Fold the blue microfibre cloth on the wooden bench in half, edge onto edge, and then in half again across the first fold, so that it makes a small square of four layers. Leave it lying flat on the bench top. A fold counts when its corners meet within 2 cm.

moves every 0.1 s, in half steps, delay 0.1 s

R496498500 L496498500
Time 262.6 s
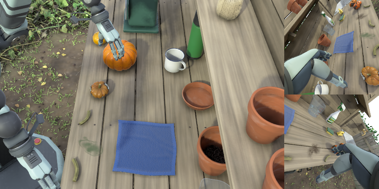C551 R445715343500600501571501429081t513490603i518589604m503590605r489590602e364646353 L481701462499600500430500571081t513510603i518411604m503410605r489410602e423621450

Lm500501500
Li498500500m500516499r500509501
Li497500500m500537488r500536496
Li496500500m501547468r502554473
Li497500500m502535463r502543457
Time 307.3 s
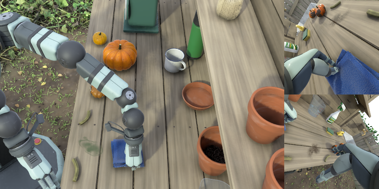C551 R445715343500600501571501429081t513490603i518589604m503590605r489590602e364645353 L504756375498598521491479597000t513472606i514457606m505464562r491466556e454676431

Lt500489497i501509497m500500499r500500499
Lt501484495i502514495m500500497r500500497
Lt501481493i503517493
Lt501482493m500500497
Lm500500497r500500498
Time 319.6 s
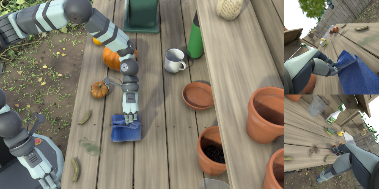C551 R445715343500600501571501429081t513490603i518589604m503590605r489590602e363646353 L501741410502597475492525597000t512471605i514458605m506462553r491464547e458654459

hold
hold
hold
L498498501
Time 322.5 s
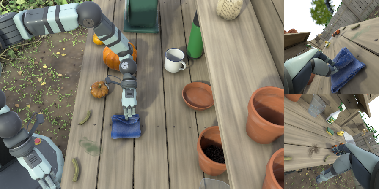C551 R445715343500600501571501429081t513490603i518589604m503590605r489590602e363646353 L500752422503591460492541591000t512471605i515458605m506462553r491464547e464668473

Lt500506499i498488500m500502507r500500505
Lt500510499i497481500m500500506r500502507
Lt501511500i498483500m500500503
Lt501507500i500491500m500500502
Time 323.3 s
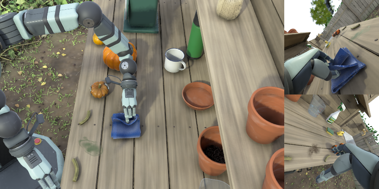C551 R445715343500600501571501429081t513490603i518589604m503590605r489590602e363646353 L500752423503592461492539592017t512481604i513440605m506463562r492466555e464667473

L489490537522500501500
L489490541524500502500
L490488543527502503500
L495484542527500503500
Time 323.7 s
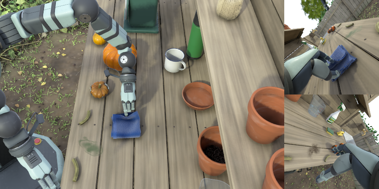C551 R445715343500600501571501429081t513490603i518589604m503590605r489590602e363646353 L498751432502598478492522597016t512481604i513440605m506464562r492466555e461658469

L498472536522500501500
L503454529516500500500
L502456520510500501500
L498476508
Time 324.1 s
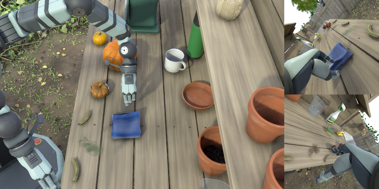C551 R445715343500600501571501429081t513490603i518589604m503590605r489590602e364646353 L499743439501600491492510599016t512481604i513440605m506464562r492466555e457650467

hold
hold
hold
hold
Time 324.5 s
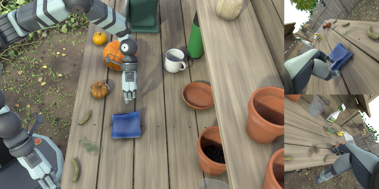C551 R445715343500600501571501429081t513490603i518589604m503590605r489590602e364646353 L499743439501600491492509599016t512481604i513440605m506464562r492466555e457650467

L513500474502500499500t500497500i500504500
L530502448t500498500i500503499
L535508440503500501500t501493499i501508498m500500499r500500499
L532516444t500499500i500502500m499500500r500500501
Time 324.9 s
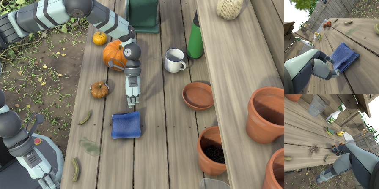C551 R445715343500600501571501429081t513490603i518589604m503590605r489590602e363646353 L505744430500600492492508599011t513478604i513444605m506464562r492466555e459653463

L520526463502500499500t500499500i500501500
L506532483t501494499i501506499m500500498r500500499
L499532494t500501500i500499500m500500501r500501500
L497526499t500496499i500504499m501500500r500500499
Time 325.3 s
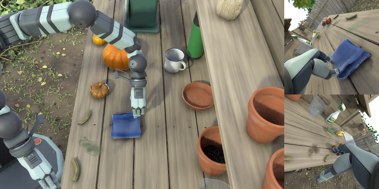C551 R445715343500600501571501429081t513490603i518589604m503590605r489590602e363645353 L508751425500600493492507599005t513474604i514448604m505464561r492466555e461660461

L496522500t499503501i499496501m500500501r500500501
L496516500
L495490499
L487462498
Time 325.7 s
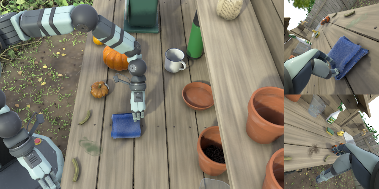C551 R445716343500600501571501429081t513490603i518589604m503590605r489590602e363646353 L508753425501600493492507599010t512476604i513445605m505464562r492466556e462662461

L465460495
L443472494
L429484490
L426494488
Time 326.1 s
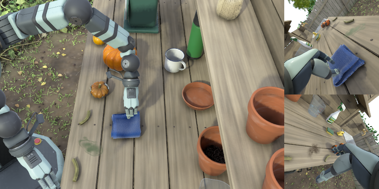C551 R445715343500600501571501429081t513490603i518589604m503590605r489590602e363645353 L497747423501600493492507599010t512477604i513445605m505464562r492466556e456651457

L438506492
L457516497
L477524500
L490526499
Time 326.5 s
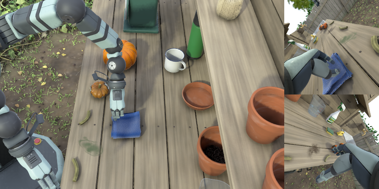C551 R445715343500600501571501429081t513490603i518589604m503590605r489590602e364646353 L488751422501600493492507599010t512477604i513445605m505464562r492466556e455649453

L497524499
L497520499
L496512500
L497500502
